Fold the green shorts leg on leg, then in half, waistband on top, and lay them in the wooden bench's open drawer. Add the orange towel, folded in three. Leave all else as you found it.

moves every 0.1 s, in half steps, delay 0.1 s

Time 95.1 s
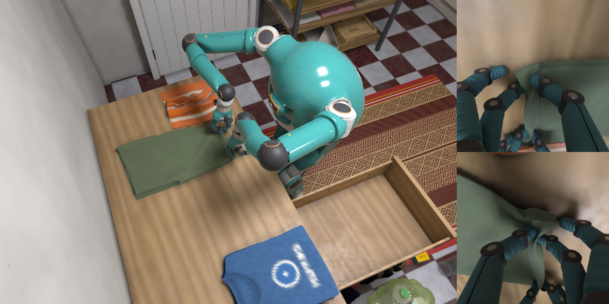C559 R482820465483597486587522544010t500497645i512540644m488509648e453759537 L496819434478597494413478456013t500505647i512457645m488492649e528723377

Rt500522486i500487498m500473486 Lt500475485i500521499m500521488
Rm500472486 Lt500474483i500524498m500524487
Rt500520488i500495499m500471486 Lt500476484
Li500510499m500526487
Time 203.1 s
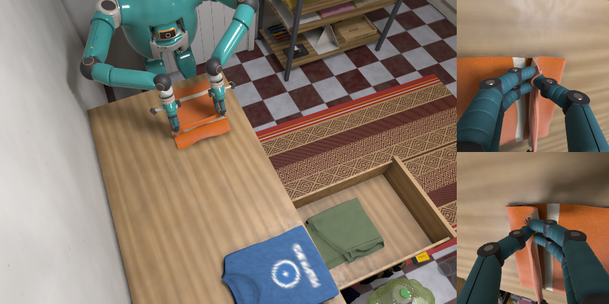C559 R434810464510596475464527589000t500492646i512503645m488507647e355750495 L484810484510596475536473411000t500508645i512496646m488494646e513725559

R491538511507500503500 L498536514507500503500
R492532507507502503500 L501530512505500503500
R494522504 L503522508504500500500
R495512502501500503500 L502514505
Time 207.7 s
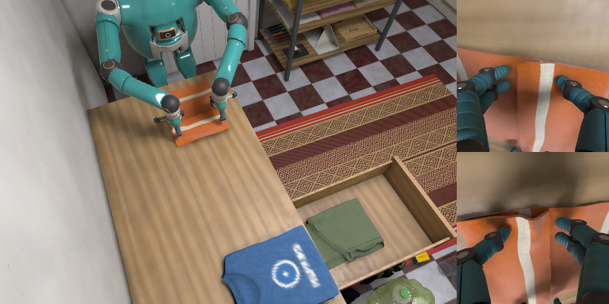C559 R432818472491597523464475590063t500459645i512539647m488539647e373756497 L480817491491597522536523410063t500541645i512461646m488461646e503742549

Rt500502500 L497504505
Lt500498500
hold
hold
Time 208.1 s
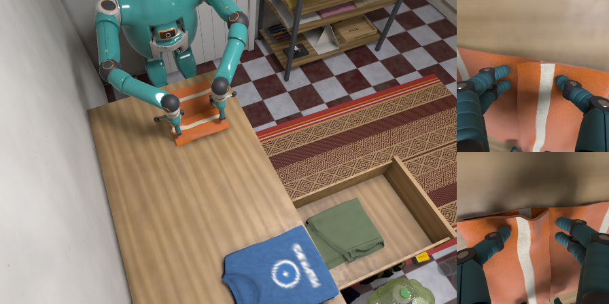C559 R431818473491597523464475590062t500460645i512539647m488539647e373756497 L479817492491597522536523410063t500541645i512461646m488461646e503741549

R501500498 L502504501
R502500496 L503504497t500498501
R502502492 L503504495
R503502488 L503504493
R505500489t500499500 L505504489
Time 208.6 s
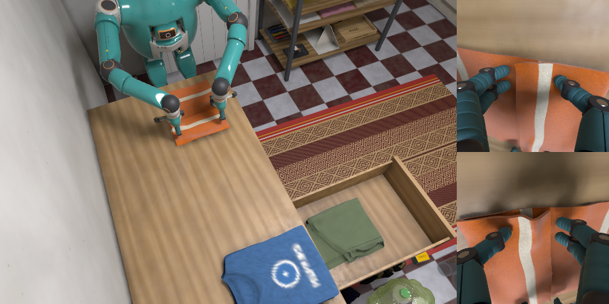C559 R432819472491597523464475590060t500462645i512539647m488539647e374756497 L480817491491597522536524410060t500538646i512461646m488461646e502742549

R505500489t500498500 L506504487t500503500
R504500486t500497500 L507504490
R505502489 L505504489t500505500
R504502491 L505502489t500506500
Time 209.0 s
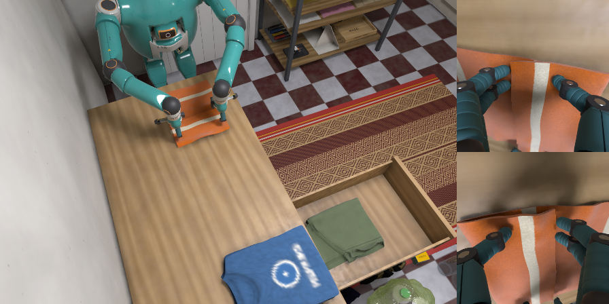C559 R433818470491597523464475590060t500462645i512539647m488539647e377756498 L481817489491597522536524410058t500535645i512461646m488461646e500743547

R503502493t500497501 L503502493t500507501
Lt500507501
Lt500507501
Rt500497500
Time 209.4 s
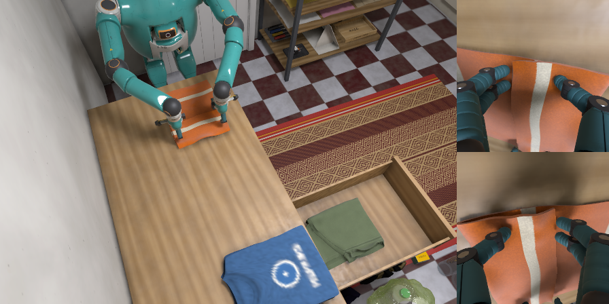C559 R433818468491597523464475590062t500460646i512539647m488539647e379756499 L481817488491597522536524410061t500539646i512461646m488461646e498744547

R501502498
Lt500506500
R500500500 L503502499
R500496500498500499500 L503500499498500499500t500506500
R500494500496500498500 L502496501
R500492500496500498500 L499494502498500499500
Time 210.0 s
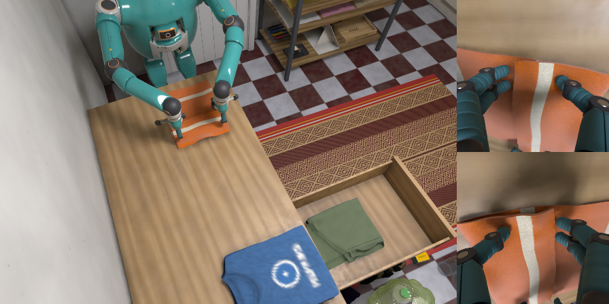C559 R433818468491597522464476590063t500459646i512539647m488539647e378755498 L481817488491597522536523410063t500541645i512461646m488461646e499744547

R500492500 L500492500496500498500
R500492500498500499500t500501500 L500494500t500501500
Rt500502500 Lt500498500
Lt500496500
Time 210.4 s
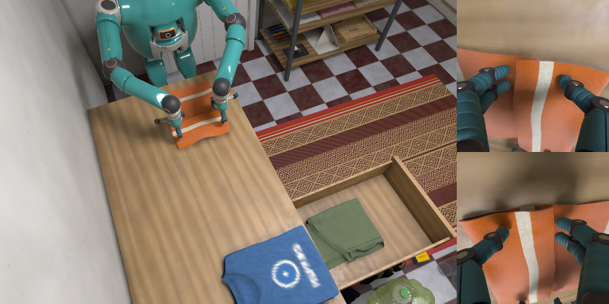C559 R433816468492598520463478590064t500458646i512539647m488539647e376754498 L481816488492598520536521409067t500545646i512461646m488461646e501742548

Lt500496500
hold
Rt500504500i500496500m500496500 Lt500496500i500504500m500504500
R498500504498500499500t500512500i500488500m500488500 L499500502498500499500t500489500i500512500m500512500
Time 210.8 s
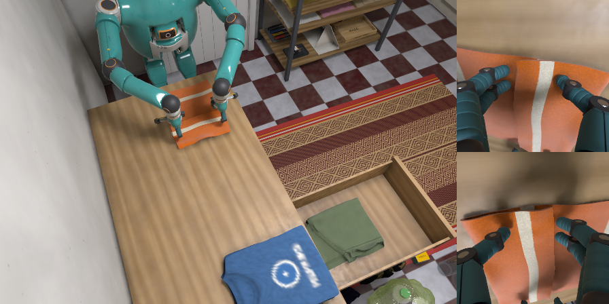C559 R433816468492598520463478591062t500460646i512539647m488539647e376754498 L481815488492598520536521409063t500541646i512461646m488461646e500742548

R497502505t500512500i500488500m500488500 L497500505t500488500i500512500
R496502509496500498500t500512500i500488500m500488500 L498500508496498498500t500488500i500512500m500512500
R497500512495500497500t500507499i500494499m500494499 L498500508495500497500t500496499i500503500m500503500
R497500512495500497500t500503500i500497500m500497500 L498500510495500497500t500488496i500509498m500509498
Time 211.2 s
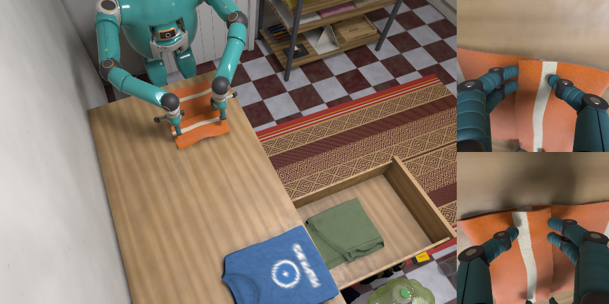C559 R433816470493598518463481591036t500473646i512526647m488526647e373754497 L481816489493598517537519409037t500528646i512474647m488473646e502741549

R494500513495500497500t500508498i500494499m500494499 L497500512493500497500t500498500i500501500m500501500
R494500513495500497500t500515495i500488497m500488497 L497500512493500497500t500490497i500508498m500507498
R495500511492500498500t500499500i500499500m500499500 L498500510495500497500t500502502i500499501m500499501
R497502512492500498500i500503501m500503501 L495502511494500499500t500496499i500504499m500504499
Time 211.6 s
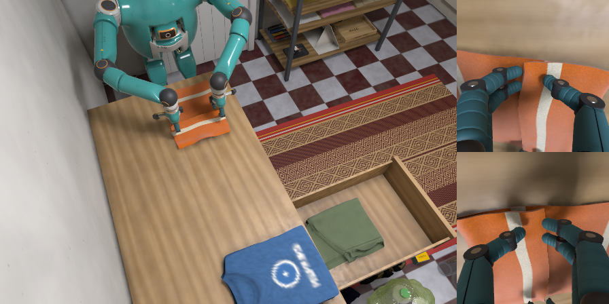C559 R432816472495599513463486592017t500484643i512518645m488518645e368754496 L480816491496599512537513408025t500520644i512479645m488478645e507737551

R496502514493500497500 L495500511492500498500t500505502i500497501m500498501
R496502514491500496500 L497500512491500496500m500498501e512476512
R494502513491500496500e475492497 L495502511489500495500e510478511
R494504513493500497500m500501500 L495504511493500497500
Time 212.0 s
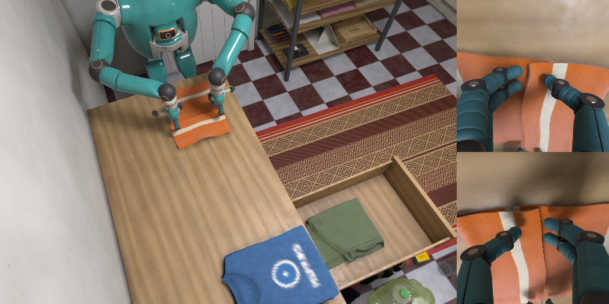C559 R431817475497600506463494593030t500476645i512523647m488523647e362754496 L479816494498600506538506408030t500524645i512478646m488477646e510734554

R496504509495500497500 L497504512495500497500
R496508509496500498500 L496506509
R497510507496500498500 L497510507496500498500
R498512504 L498512504
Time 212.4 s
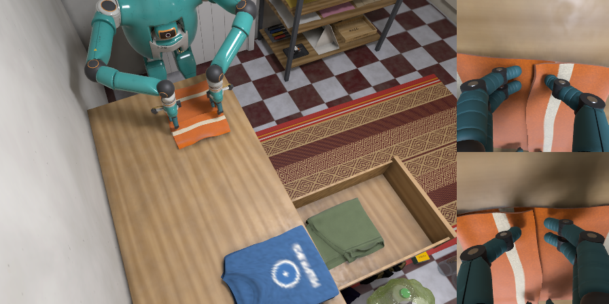C559 R430818477499600501463498593031t500475645i512523647m488523647e359753496 L478817496500600502537502407031t500525645i512477646m488477646e512732556

R499510502 L499512502
R502510501 L502510501
R502508501 L502508501
R500504500
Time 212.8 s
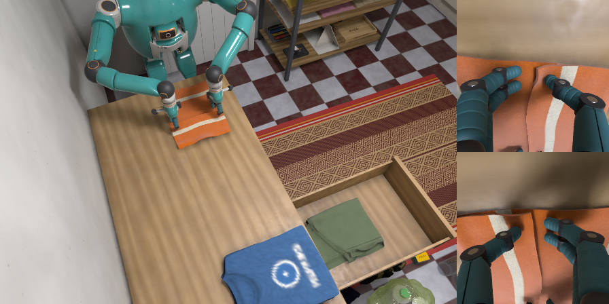C559 R430820478499600501463499593031t500475645i512523647m488523647e358754496 L478819496500600500537500407031t500525645i512477646m488477646e512732556

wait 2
R501500498t500504500i500495500m500495500 L500502500t500495500i500504500m500505500
R501500498502500501500 L501502498502500501500
R502500496504500502500t500504500i500495500m500495500 L502502496504500502500i500504500
R503498495504500502500t500504500i500495500m500495500 L502502496505500503500t500495500i500504500m500505500
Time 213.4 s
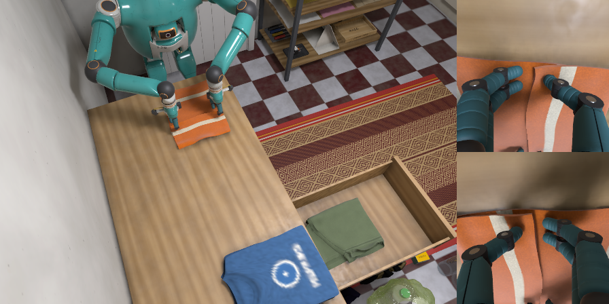C559 R430820477499600501463498593025t500478645i512520647m488520647e358755496 L478819496500600501538500407026t500522645i512479646m488480647e512733556

R503498495t500504500i500495500m500495500 L502502496t500495500i500504500m500505500
R503500495502500501500t500504500i500495500m500495500 L500502496t500495500i500504500m500505500
R503500495t500504500i500495500m500495500 L500502496t500495500i500504500m500505500
R503500495t500504500i500495500m500495500 L502502496t500495500i500504500m500505500
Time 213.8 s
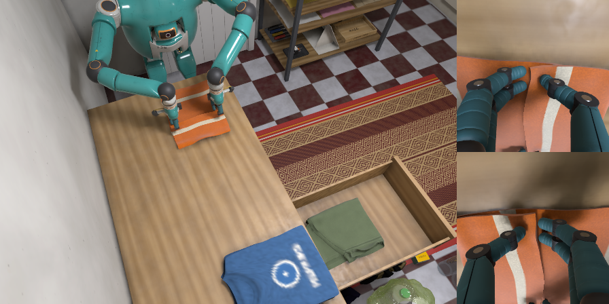C559 R430820476498600503463496593016t500482645i512514647m488515647e360755496 L479819495499600503538503407016t500517645i512484646m488485647e511734555

R503500495498500499500t500504500i500494500m500495500 L502502496t500495500i500504500m500505500
R503500495t500505500i500494500m500494500 L500502496500500500500t500495500i500504500m500505500
R503500495t500505500i500494499m500494499 L501502494t500495500i500504500m500506500
R503502495498500499500t500505500i500494499m500494499 L503502495t500495500i500505500m500506500
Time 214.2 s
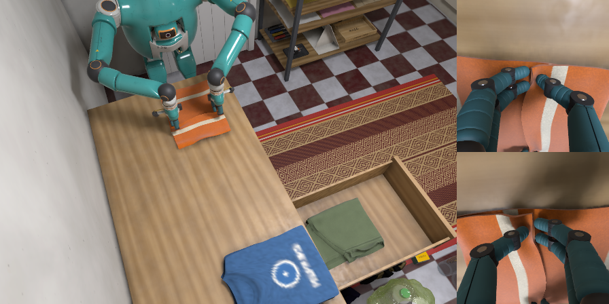C559 R431820475498600503463497593006t500487645i512509647m488510647e361755496 L479819494499600503538503407007t500512646i512488646m488489647e511734555

R503502495t500505500i500494500m500494500 L502502496t500495500i500505500m500507499
Rt500506500i500494500 L502502496498500499500t500494500i500505500m500508499
R499500497t500502499i500494499m500493499 Lt500494499i500505500m500509498
Rt500509497i500493497m500492497 Lt500498499i500506500m500504498
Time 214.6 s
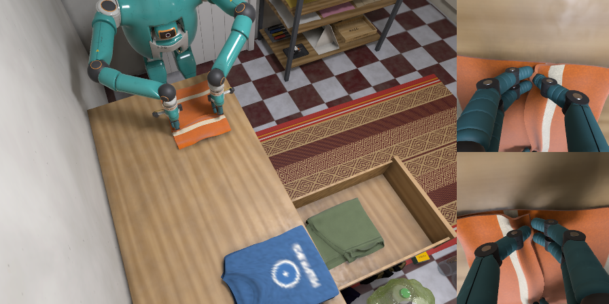C559 R431820474499600502463498593000t500489647i512506648m488507648e361755496 L479819493499600502538502407000t500508646i512492647m488492648e511734554

Rt500519490i500485492m500484492 Li500507500
Rt500528484i500479488m500478488 Lt500492496i500505497m500509496
Rt500530482i500478487m500477487 Lt500482491i500512493m500517493
Lt500473485i500518489m500523489
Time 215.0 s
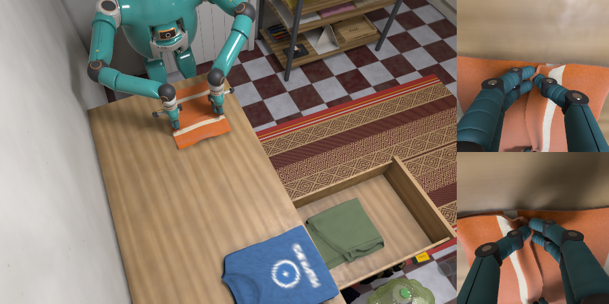C559 R431820474499600502463498593000t500490646i512502646m488505648e361755496 L479819493499600502538502407000t500509646i512495648m488492648e511734554

Ri500482490 Lt500472483i500521488m500524487
R500500500t500528483i500483490 L502500501i500520489m500522488
R500496500498500499500 L502498501498500499500
R501492498495500497500 L502494501496500498500
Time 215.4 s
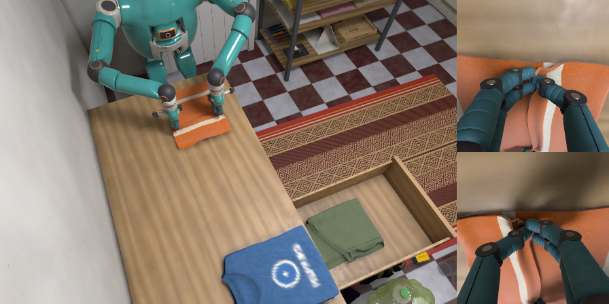C559 R431820474499600502463498593000t500490646i512499645m488506648e361755496 L479819492499600501537502407000t500506645i512496646m488497646e511734554

R501488498495500497500 L502490501495500497500
R500488500495500497500 L502488501493500497500m500520489
R500488500493500497500t500525485i500489493 L500488500493500497500
R500488500493500497500i500490494 L500488500495500497500
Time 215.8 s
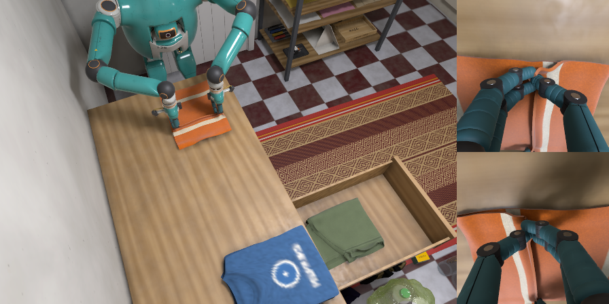C559 R431818474501600498463502593000t500494644i512493642m488507648e359753495 L480817492501600497537497407000t500505645i512496646m488498646e512732556

R501488498495500497500 L500486500495500497500
R501492498496500500500 L501490498495498497500
R498494499496502500500 L500494500
L500496500498500499500
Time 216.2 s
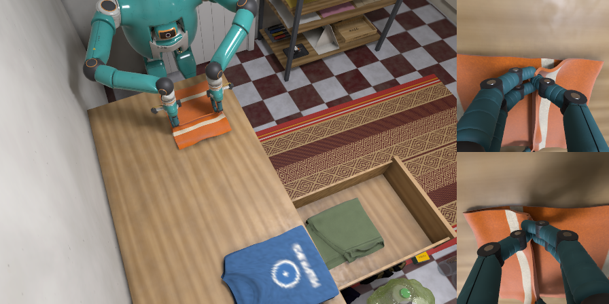C559 R432815474502600493463507592000t500495644i512493642m488507648e358752495 L480814492503600493538492408000t500505645i512496646m488499646e513729557

R500498500 L500498500
hold
hold
hold
hold
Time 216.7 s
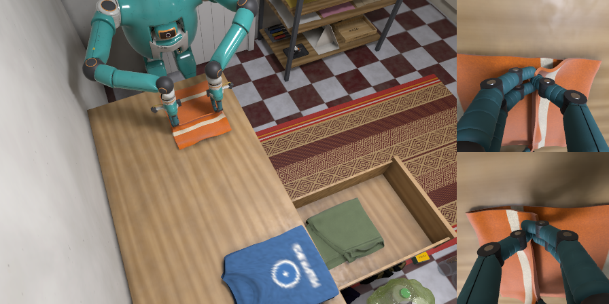C559 R431815474502600492463508593000t500495644i512493642m488507648e357751495 L480814492503600492538491408000t500505645i512496646m488499646e513729557

R498496499 L500496500
R500492500498500499500 L502492501
R500486500496500498500 L502486501496500498500
R499482502496500498500 L499482502
R499480502496500498500 L499480502496500498500
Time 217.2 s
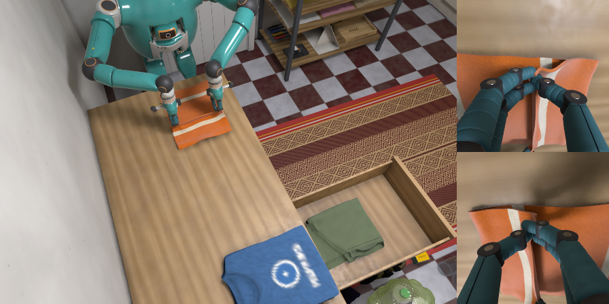C559 R431813474503600491463509593000t500495644i512493642m488507648e357751495 L480812492504600491538490408000t500505645i512496646m488499646e513727558

R499482502495500497500 L501482503495500497500
R499482502495500497500 L501482503495500497500
R498480504495500497500 L499482502495500497500
R497482505493500497500 L497482505493500497500
